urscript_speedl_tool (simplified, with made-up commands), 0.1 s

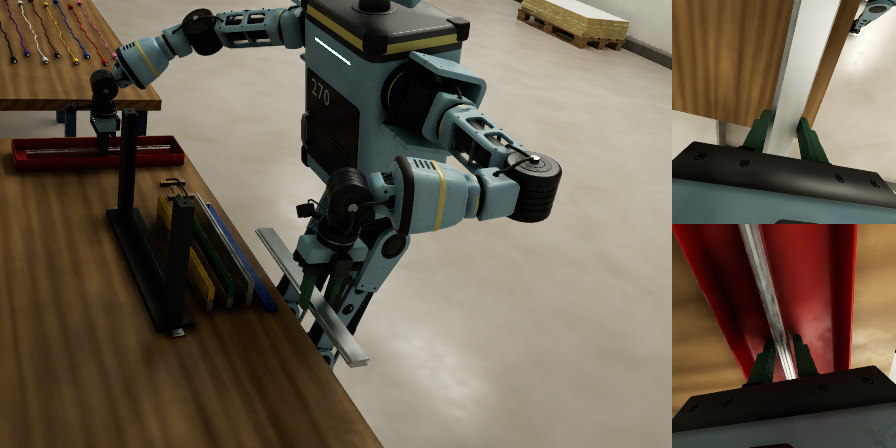R -503 922 1806, 0 100 0, -49 0 87, 26. L 105 695 957, -7 100 -4, 88 8 46, 38. Base. Camera 946, 10 49 87, 98 -20 0

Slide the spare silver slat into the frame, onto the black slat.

right: speedl(in_tool([0.001, -0.002, -0.110, -0.02, -0.02, -0.03]), a=5)
right: rq_move(195)
left: speedl(in_tool([0.139, -0.074, -0.185, 0.36, 0.03, 0.15]), a=5)
left: rq_move(255)
set_base([0.000, 0.000, 0.00])
